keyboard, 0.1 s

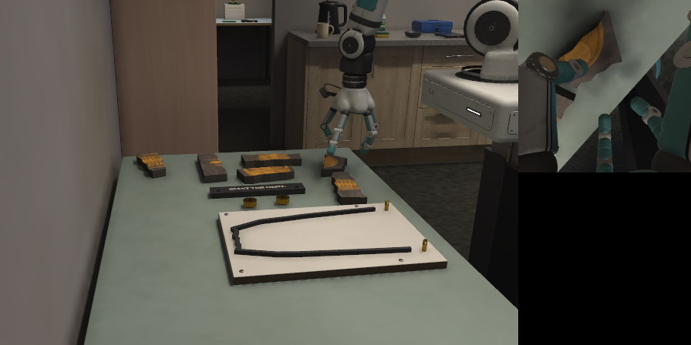R 234 413 1359, 0 100 0, 97 0 -23, 70, tips 0 -43 147, 113 -37 129, 25 35 146, -25 35 146, -113 -37 129. Base. Camera 1332, 0 34 94, 100 -1 0

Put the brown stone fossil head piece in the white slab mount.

B 0 -1 0.0
